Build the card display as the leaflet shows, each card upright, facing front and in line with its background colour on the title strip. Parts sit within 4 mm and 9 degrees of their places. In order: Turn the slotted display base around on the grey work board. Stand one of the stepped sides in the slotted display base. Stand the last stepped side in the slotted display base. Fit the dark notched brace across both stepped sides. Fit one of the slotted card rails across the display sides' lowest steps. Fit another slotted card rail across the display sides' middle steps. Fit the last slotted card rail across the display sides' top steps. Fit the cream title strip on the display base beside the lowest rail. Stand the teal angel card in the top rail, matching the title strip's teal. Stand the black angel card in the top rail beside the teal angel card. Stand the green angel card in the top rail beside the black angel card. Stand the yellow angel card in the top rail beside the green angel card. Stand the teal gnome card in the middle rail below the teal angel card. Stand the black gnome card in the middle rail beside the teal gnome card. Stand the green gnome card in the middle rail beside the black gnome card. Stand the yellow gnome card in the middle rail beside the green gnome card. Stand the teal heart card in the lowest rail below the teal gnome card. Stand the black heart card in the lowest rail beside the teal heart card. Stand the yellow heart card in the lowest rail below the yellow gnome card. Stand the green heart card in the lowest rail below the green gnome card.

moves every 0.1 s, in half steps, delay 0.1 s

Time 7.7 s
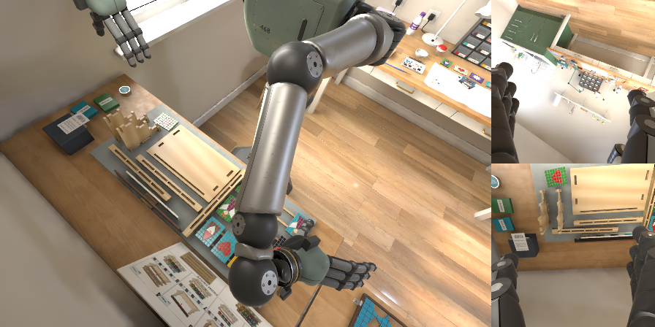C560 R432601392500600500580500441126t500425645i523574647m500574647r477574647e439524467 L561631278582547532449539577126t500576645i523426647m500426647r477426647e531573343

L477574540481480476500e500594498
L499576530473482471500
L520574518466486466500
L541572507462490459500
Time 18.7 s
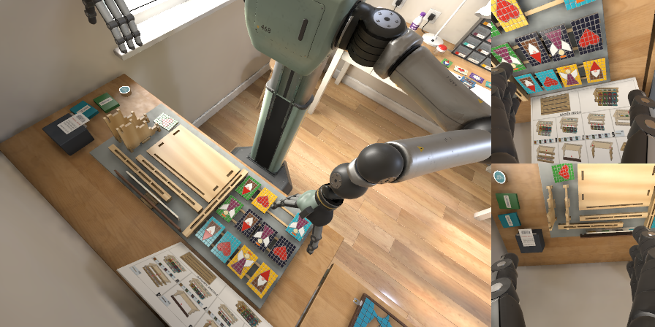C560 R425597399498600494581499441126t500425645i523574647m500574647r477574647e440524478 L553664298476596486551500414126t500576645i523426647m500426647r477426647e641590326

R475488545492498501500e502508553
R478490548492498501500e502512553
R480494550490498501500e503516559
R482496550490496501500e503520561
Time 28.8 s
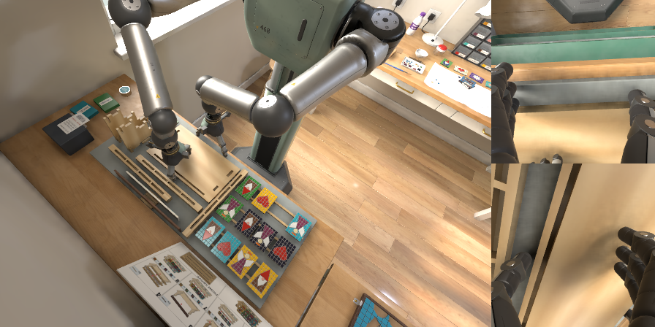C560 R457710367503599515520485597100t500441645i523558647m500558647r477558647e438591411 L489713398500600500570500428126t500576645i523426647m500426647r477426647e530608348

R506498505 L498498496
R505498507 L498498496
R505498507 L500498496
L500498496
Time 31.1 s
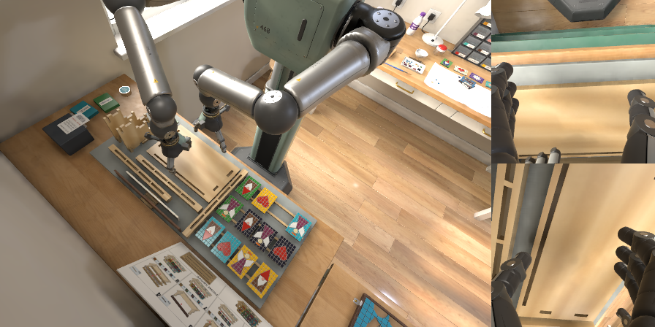C560 R458700369503599515521485597100t500441645i523558647m500558647r477558647e435584414 L487703397500600500570500428126t500575645i523426647m500426647r477426647e530602345

R498522496 L507524507
R497530494502500498500 L509530507
R496534496502500498500 L509534507502500500500
R500530498502500500500 L506532505
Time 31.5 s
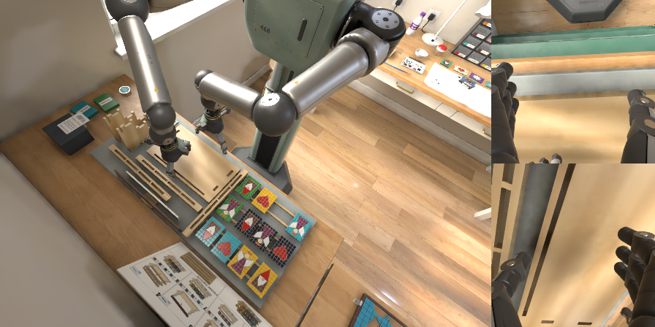C560 R457705368504599516520483596100t500441645i523558647m500558647r477558647e437588412 L489708398500600500570500428126t500575645i523426647m500426647r477426647e530605346

R502522498 L502524502
R504514500 L504514500
R506506505e500516504 L502506498
R509500509e493520511 L498500496
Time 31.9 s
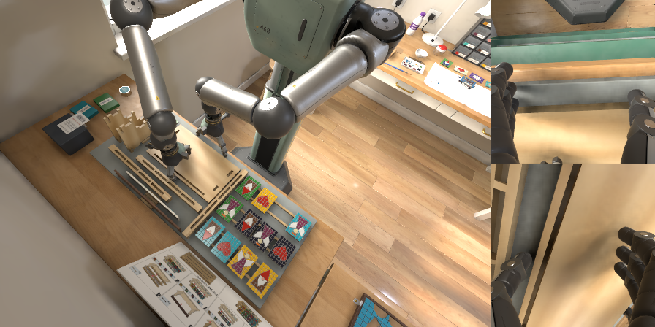C560 R457710367504598517521483596100t500441645i523558647m500558647r477558647e439592411 L489713398500600501570501428126t500575645i523426647m500426647r477426647e531609347

R509500511e495512506 L496498496e496492502
R509500511 L496498496
R509500511t500502500 L497498494
R511500511
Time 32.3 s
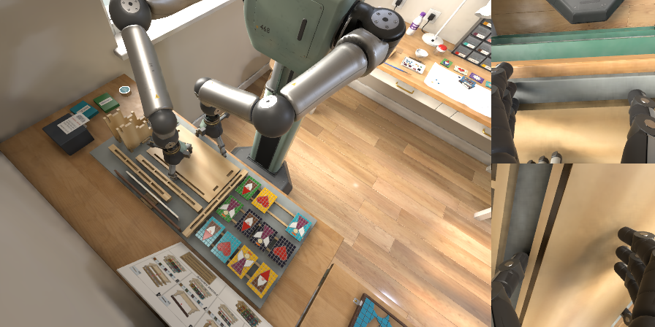C560 R458710369504599516521483596103t500437645i523558647m500558647r477558647e437594412 L488713397500600501570501428126t500576645i523426647m500426647r477426647e530607347

Rt500505500 L499498494
Rt500507501
R507498505t500508501 Lr500501500
Rt500510502
Rt500511502
Rt500512502
Rt500512502
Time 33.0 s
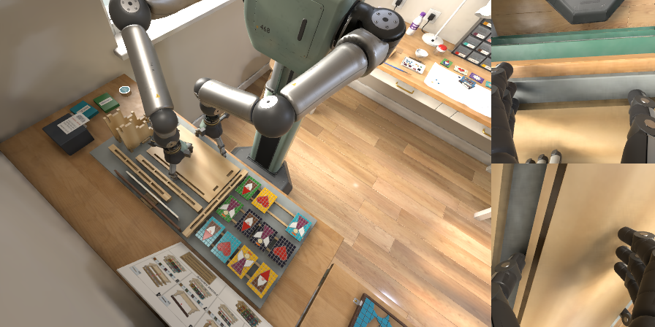C560 R459710369504599516522483596105t500436644i523558647m500558647r477558647e437594413 L488713397500600501569501428126t500575645i523426647m500426647r477426646e530607347

R507496505t500513502 L500496496
R507494507t500514502 L500494496
R507494507t500515502 Lt500501500
R507492507 L499492494
R507492507t500515502 L499490494
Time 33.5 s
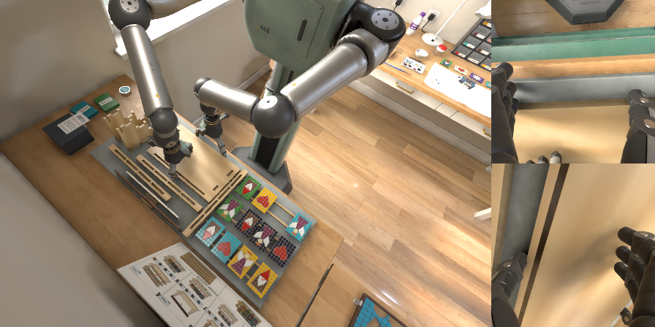C560 R459710369504599517521483596103t500437644i523558647m500558647r477558647e437593413 L488713398500600501569501428126t500575645i523426647m500426647r477426646e530607347

R507492507 L499490494t500501499
Rt500516501 Lr500501501
hold
Lt500502499
Rt500515501 Lt500503499r500502501
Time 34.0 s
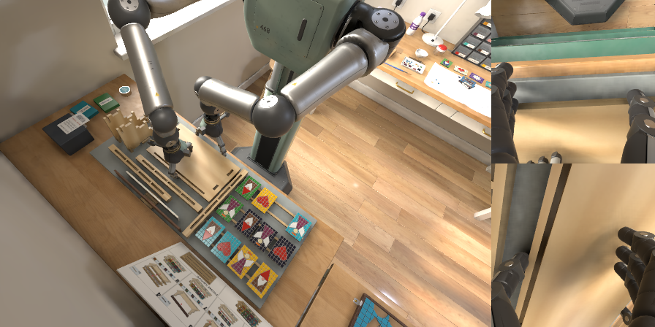C560 R458709369504599517521483596101t500440645i523558647m500558647r477558647e437593413 L488712398500600502569501428126t500574645i523426647m500426647r477425646e530607347

R509496507
R509494507 L497492492r500502501
R509490507 L497488492
R509488507t500515501 L497486492r500502500
R509488509 L497486492t500502499
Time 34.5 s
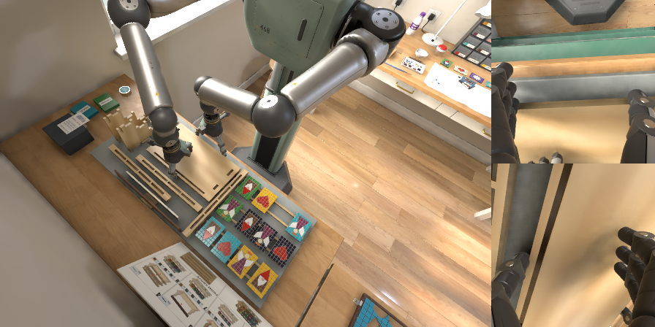C560 R459708369504599517521483596100t500440645i523558647m500558647r477558647e437592413 L488711398500600502569501428126t500575645i523426647m500426647r477426647e530607347

hold
hold
hold
R509488507 L497486490
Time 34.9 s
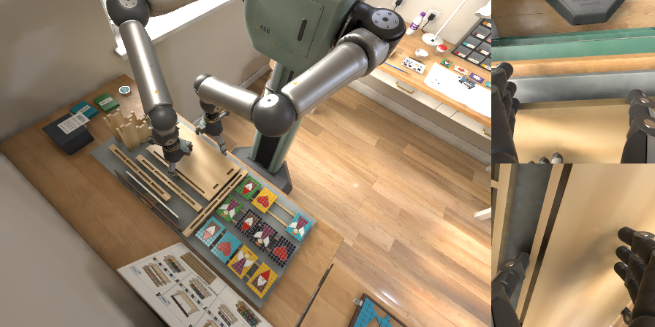C560 R459707369504599516522483596100t500440645i523558647m500558647r477558647e436591413 L488710398500600502569501428126t500576645i523426647m500426647r477426646e530606347

R509478507 L499474490t500502498
R507470507 L497468490
R507468509 L497468492
R507474511500500498500 L499472490498502502500t500503499r500501501
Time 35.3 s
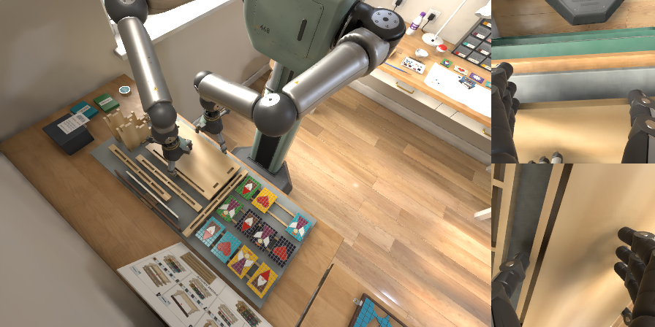C560 R459703369504599516522483596100t500440645i523558647m500558647r477558647e436589414 L488707398500600502569501428126t500575645i523426647m500426647r477426646e530604346

R507480511502504498500 L504478486498506502500
R507486513502508500500 L506484485498508502500
R509490513502514500500 L508488483498512502500
R508494517500518498500 L512492481498518502500
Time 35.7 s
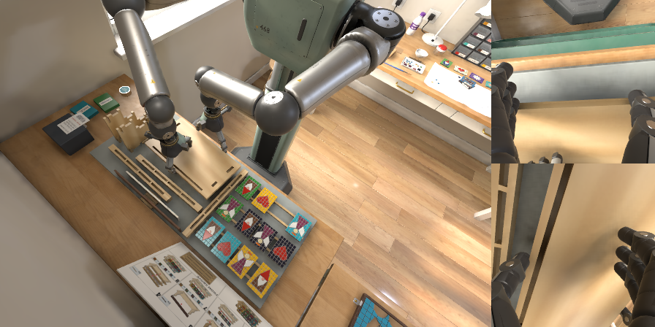C560 R458699370504599516526483595100t500440645i523558647m500558647r477558647e434587416 L489703397500600502566501425126t500576645i523426647m500426647r477426647e531601344

R510496521500522498500t500516502 L515494478498522502500r500501500
R511498525502526498500 L519494476498528502500
R513498526502528498500 L519494474498530502500
R517498528500530498500t500516501 L519494474498532502500t500502500
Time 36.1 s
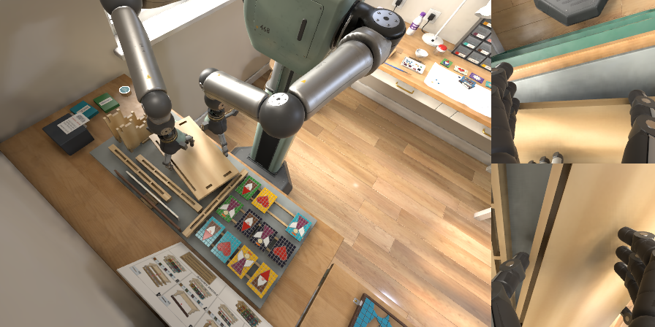C560 R458699373507599515543483589101t500440645i523558647m500558647r477558647e431588420 L493702394500600501551501414126t500576644i523426647m500426647r477427647e533599341

R519496528500532498500 L519496474500532502500e516478480
R523496529500532498500 L519496474500532502500
R523498529500530498500 L517494474498532502500
R525498527500530498500 L513494473498532502500t500501499
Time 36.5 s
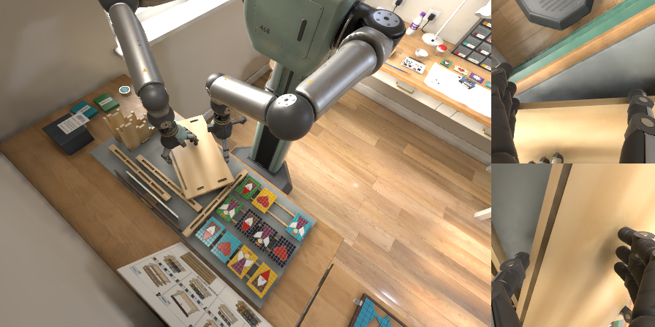C560 R460699377511599513564483575101t500440645i523558647m500558647r477558647e427590426 L498702389501600502528501404126t500576645i523426647m500426647r477426647e537596337

R525496527500530498500t500516501e487504523 L511494475500532502500
R527496525500530498500 L509494475500532504500
R530496524500530498500 L507494475500532504500
R530496524500530498500 L505492474500532504500
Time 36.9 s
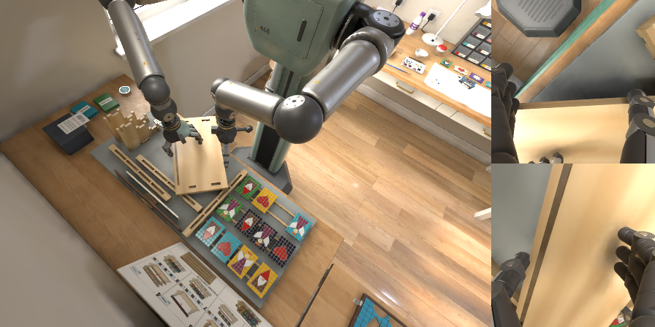C560 R462699382514599510580483557100t500440645i523558647m500558647r477558647e423592432 L503702384501600501503501400126t500576645i523426647m500426647r477426647e540593334

R530496522500530498500 L501492474500532504500
R530496520500530498500 L497494473500532502500r500501500
R528496517498530498500t500517500 L495494473500532502500
R529494513498530498500 L491494473502532504500t500502498e509478493
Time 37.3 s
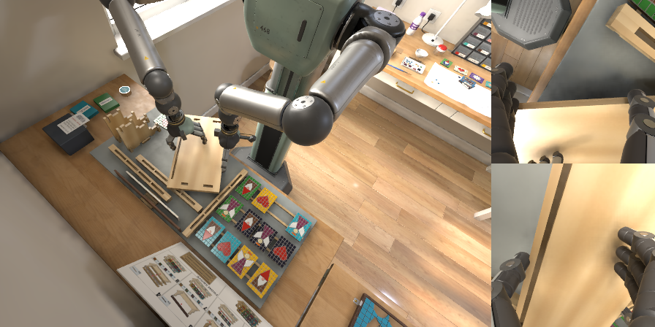C560 R466699387515599507592483535101t500440645i523558647m500558647r477558647e421594438 L505702379502600501478501402126t500575645i523426647m500426647r477426646e543590331

R527494511498530498500 L489494475502532504500
R527494509498530498500 L485494474500532504500
R527496507498532498500 L483494474500532504500r500501501
R526494505498532498500 L479494473502532502500t500503499
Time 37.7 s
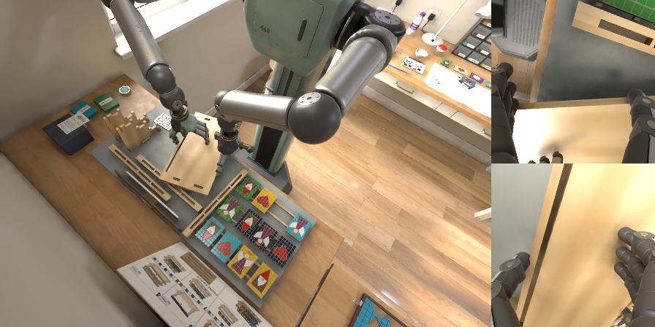C560 R468699390517599503598483511100t500440645i523558647m500558647r477558647e419596443 L505702372502600500455501411126t500575644i523426647m500426647r477425646e545586330

R526494503498530498500 L477492475502534502500
R526494501498530500500t500516501 L474494479502532504500r500502501
R526494501498530500500e500502502 L474494481502532504500
R526494501498532498500 L472494483502532504500
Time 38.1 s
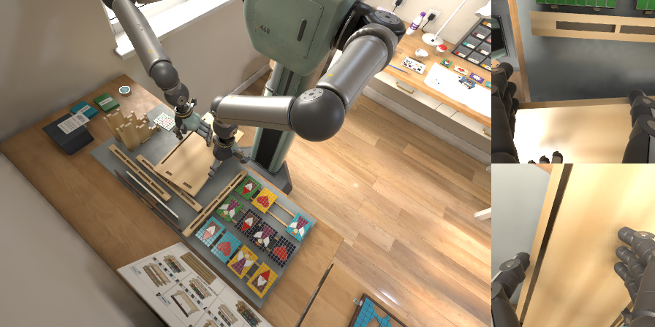C560 R471699392517599499598483486100t500440644i523558647m500558647r477558647e419599446 L502702366502600500434502425126t500576644i523426647m500426647r477426647e546584329

R526494499498532498500 L472494485502532504500
R527494497496530500500t500516502 L469494486502532502500
R525492497496530500500 L467494488502532502500
R523492497498532500500 L467494492502532502500t500503500
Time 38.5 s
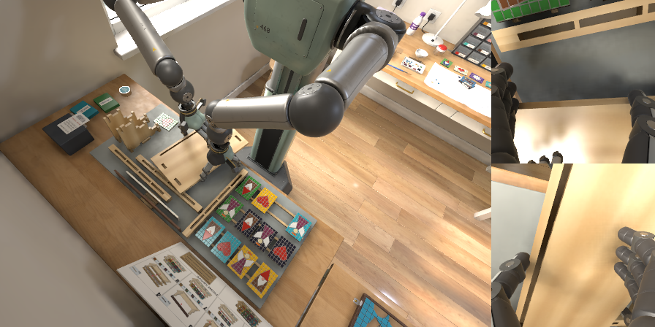C560 R474699393516599494591483462100t500440645i523558647m500558647r477558647e418600448 L497702360502600500417502444126t500575644i523426647m500426647r477426647e544582331

R523494495498532500500 L466494494502534504500r500502501
R523494493498532500500 L464494496502534504500r500502500
R521492492498532500500 L464494498502532502500
R516496498498532500500t500502500e503502492 L471498493500530500500t500498500
